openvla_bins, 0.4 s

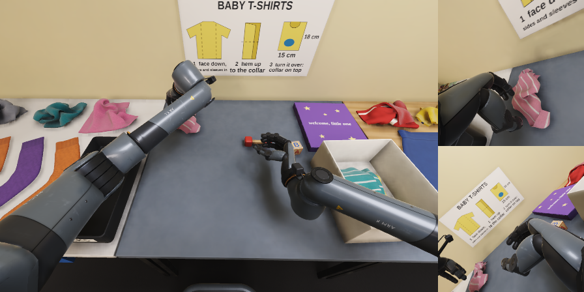R 136 -10 603, -75 -36 55, 64 -58 50, 30, tips 17 23 123, 26 70 125, 6 70 125, -15 70 121. L -140 -140 748, 0 67 75, 61 59 -53, 50, tips 17 -14 124, 27 -79 125, 6 -80 125, -16 -80 121. Base. Head 0 49. Camera 578, 0 -66 -75

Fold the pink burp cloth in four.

128 128 128 128 128 128 80 128 128 128 128 128 128 128 128 128 128 128 128 128 130 133 128 127 127 133 128 128 128 128 128 128 128 128 128 128 128 128 128 128 128 128 128
